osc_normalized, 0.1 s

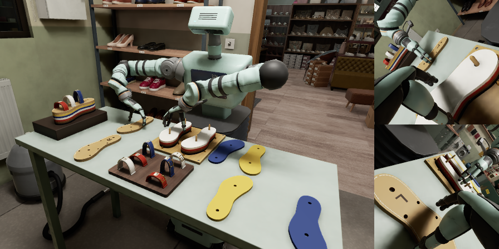R 348 -273 29, 4 1 -100, -2 100 1, 80, tips 13 -7 104, 17 86 105, 3 86 105. L 363 -42 62, 4 -1 -100, 3 100 -1, 79, tips 12 7 104, 18 -83 106, 3 -86 106. Base. Camera 1151 446 473, -81 -44 -40, -49 87 3

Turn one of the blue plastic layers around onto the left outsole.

[0.000, 0.000, 0.000, 0.000, 0.000, 0.000, -0.99, 0.000, 0.000, 0.000, 0.000, 0.000, 0.000, 0.000, 0.000, 0.000, -0.012, 0.067, 0.048, 0.002, -0.001, -0.099, -0.97, 0.000, 0.000, 0.000, 0.000, 0.000, 0.000, 0.000, 0.000, 0.000, 0.000, 0.000, 0.000]
